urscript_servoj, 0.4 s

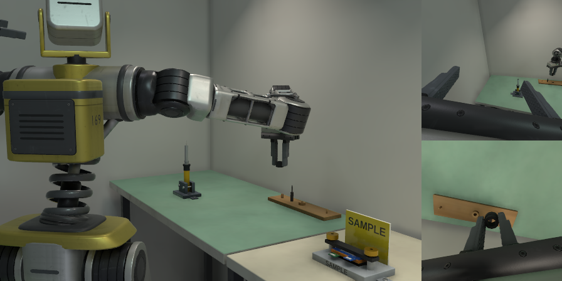R joints 62 64 -51 77 -105 100 -145, 468 -463 949, 0 0 -100, 45 89 0, 24. L joints 36 66 53 133 -70 88 3, 265 295 1347, 84 -54 -8, -53 -77 -34, 110. Torso joints 417. Base. Camera -925 -449 1188, 98 14 -12, 15 -99 0
servoj([1.0784, 1.1174, -0.8956, 1.3511, -1.8304, 1.7380, -2.5298]) # right
rq_move(200) # right
servoj([0.6362, 1.1583, 0.9198, 2.3174, -1.2287, 1.5397, 0.0527]) # left
rq_move(0) # left
set_torso([0.417])
set_base([0.000, 0.000, 0.0000])

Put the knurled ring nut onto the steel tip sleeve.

servoj([1.2550, 0.9385, -0.9860, 1.3805, -1.8205, 1.8468, -2.4947]) # right
rq_move(253) # right
servoj([0.6371, 1.1596, 0.9193, 2.3156, -1.2279, 1.5395, 0.0523]) # left
set_base([0.000, 0.000, 0.0003])
